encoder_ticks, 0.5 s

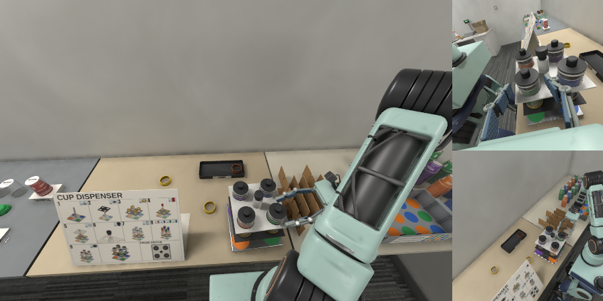R joints 41 45 -13 114 36 87 5, 280 -93 208, -7 90 -44, 100 8 1, 80. Torso joints 414. Base. Camera 2 130 774, 72 -4 -69, -6 -100 0
2519,2558,1905,3348,2452,3034,2105,80,414,0,0,2048

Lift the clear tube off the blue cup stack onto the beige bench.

2526,2596,1911,3192,2510,3117,2205,82,414,0,0,2048
